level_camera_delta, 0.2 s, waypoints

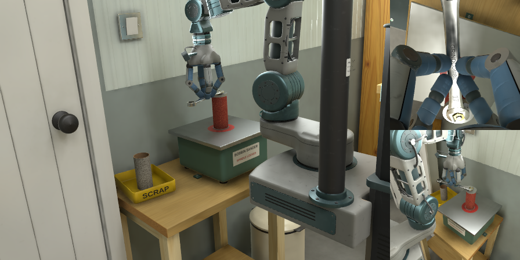R 15 269 1227, 0 100 -1, -20 1 98, 16, tips 0 -19 156, 14 0 155, 0 16 156, -18 0 156. Camera 566, -2 30 95, 100 8 0

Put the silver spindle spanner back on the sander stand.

R493497485501498500486t500520489i474500482m500472481r529500481
